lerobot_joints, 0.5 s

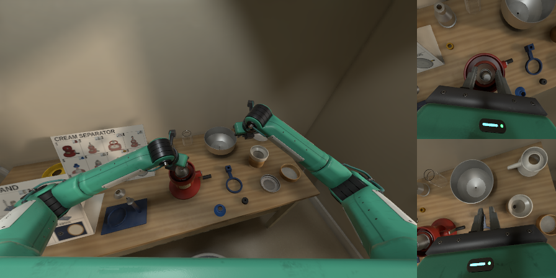R joints 50 32 -51 106 -140 90 43, 656 -155 258, 48 8 -88, 16 -99 0, 13. L joints 44 39 -61 122 -142 89 53, 531 131 199, 42 -12 -90, -26 -97 1, 42. Torso joints 751. Base. Camera 136 1 763, 70 0 -72, 1 -100 0
{"right_j1.pos": 50.1, "right_j2.pos": 32.4, "right_j3.pos": -50.6, "right_j4.pos": 105.7, "right_j5.pos": -140.3, "right_j6.pos": 90.2, "right_j7.pos": 42.6, "right_grip.pos": 12, "left_j1.pos": 44.0, "left_j2.pos": 39.1, "left_j3.pos": -61.0, "left_j4.pos": 122.2, "left_j5.pos": -142.0, "left_j6.pos": 88.6, "left_j7.pos": 52.6, "left_grip.pos": 38, "t1.pos": 751.1, "forward.pos": 0.0, "left.pos": 0.0, "turn_left.pos": 0.0}

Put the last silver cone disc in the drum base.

{"right_j1.pos": 50.1, "right_j2.pos": 32.4, "right_j3.pos": -50.6, "right_j4.pos": 105.8, "right_j5.pos": -140.3, "right_j6.pos": 90.2, "right_j7.pos": 42.7, "right_grip.pos": 12, "left_j1.pos": 46.7, "left_j2.pos": 42.0, "left_j3.pos": -55.5, "left_j4.pos": 123.5, "left_j5.pos": -138.1, "left_j6.pos": 94.4, "left_j7.pos": 57.5, "left_grip.pos": 38, "t1.pos": 751.0, "forward.pos": 0.1, "left.pos": -0.2, "turn_left.pos": 0.0}
